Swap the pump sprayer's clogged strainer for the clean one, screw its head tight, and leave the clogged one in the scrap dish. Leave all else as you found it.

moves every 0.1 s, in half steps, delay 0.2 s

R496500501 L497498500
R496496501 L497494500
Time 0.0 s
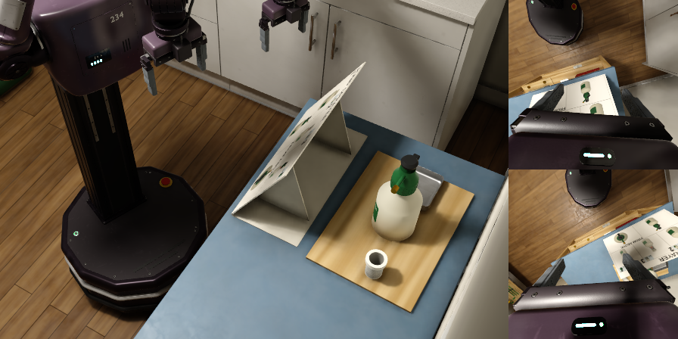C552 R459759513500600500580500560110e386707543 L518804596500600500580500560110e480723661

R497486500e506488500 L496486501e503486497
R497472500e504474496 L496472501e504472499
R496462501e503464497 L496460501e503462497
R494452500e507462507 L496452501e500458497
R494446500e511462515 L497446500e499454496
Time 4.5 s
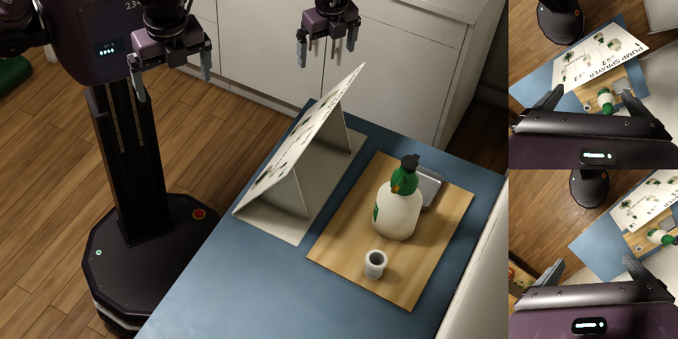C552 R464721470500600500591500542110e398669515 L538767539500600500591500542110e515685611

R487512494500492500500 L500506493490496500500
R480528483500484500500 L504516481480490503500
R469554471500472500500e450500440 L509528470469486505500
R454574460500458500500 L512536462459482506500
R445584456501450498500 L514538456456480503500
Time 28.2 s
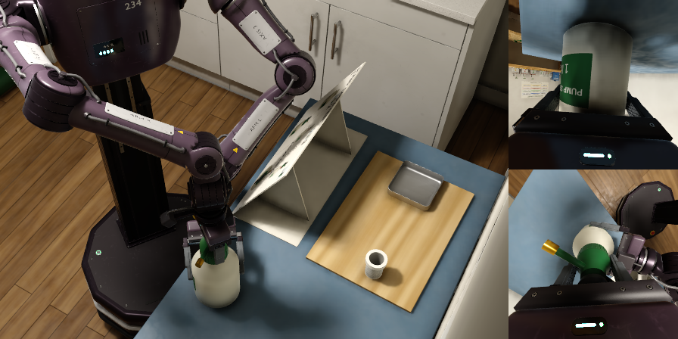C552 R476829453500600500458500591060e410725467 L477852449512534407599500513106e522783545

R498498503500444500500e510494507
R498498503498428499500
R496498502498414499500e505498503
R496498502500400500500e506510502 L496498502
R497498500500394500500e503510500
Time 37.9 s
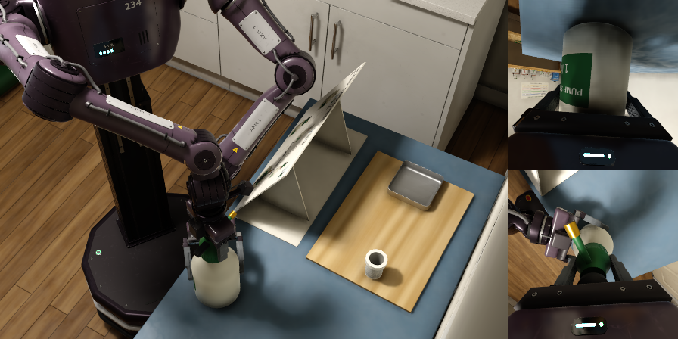C552 R476827453500600500575500434060e411721469 L477852449512534407599500513106e522782545

R498498503500420500500
R498498503500446500518
R496498502500474500500
hold
R497498500
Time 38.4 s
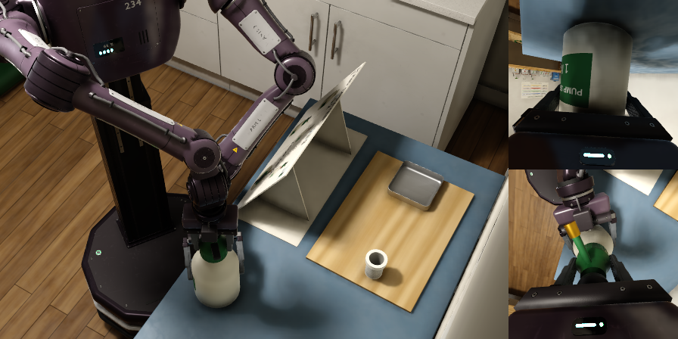C552 R476827453500600500600500502060e413716472 L477852449512534407599500513106e522783545

hold
R496498502500500500500
hold
hold
hold
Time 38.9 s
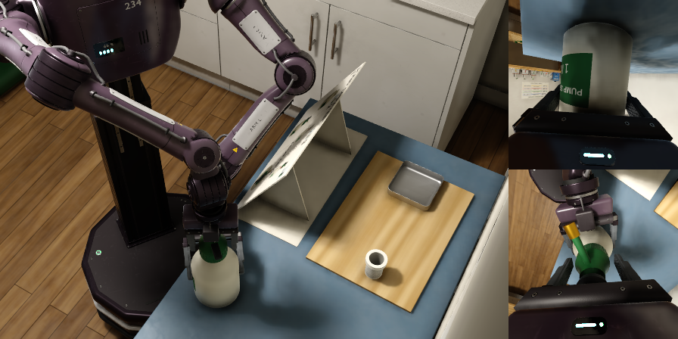C552 R476827454500600500600500503078e413716472 L477852449512534407599500512106e522782545

R496476499500528500500
R497454500500558500500
R496438502500584500500
R495434504500604500500
R496450502500612500500
R497474500500614500500
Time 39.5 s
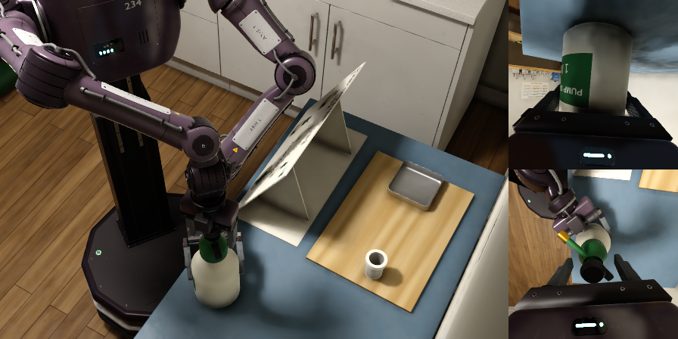C552 R476814453500600500583500445078e408713470 L477852449512534407599500513106e522782545

R497492500500614500500
R497498500500614500500
R498500503501614498500e499526492
R496498502501616498500e501516496
R496498502500614500500e506506502
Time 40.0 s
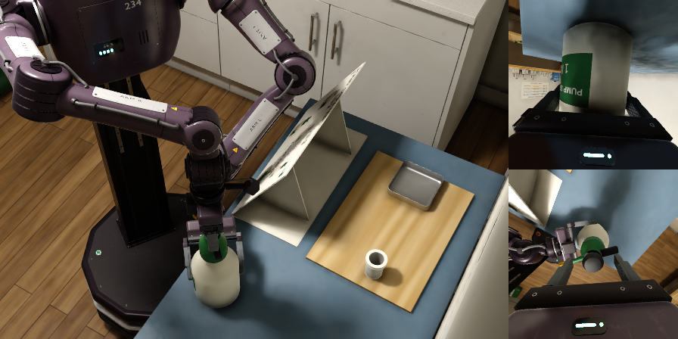C552 R476811453500600500489500401078e406719466 L477852449512534407599500512106e522782545

R496500502500614500500e505498503
R498498503500614500500e506504502
R496498502500614500500e504506501
R496500502500616500500e505500503
R496498502500614500500e505500503
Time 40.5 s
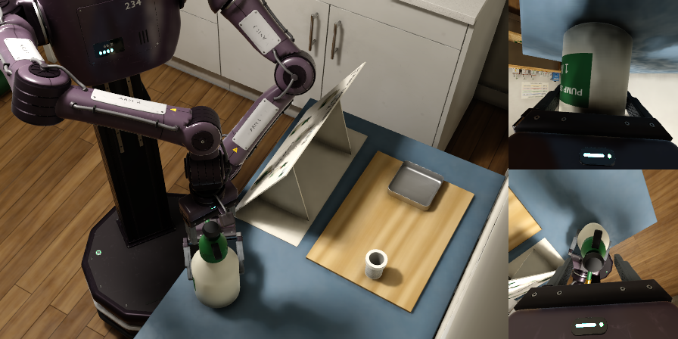C552 R476811453500600500406500466078e406720466 L477852449512534407599500513106e522782544

R498498503500614500500e504508501
R497498500500614500500e506506502
R496500502500614500500e505498503
R498498503500616500500e505500503
R496498502501614498500e504504501
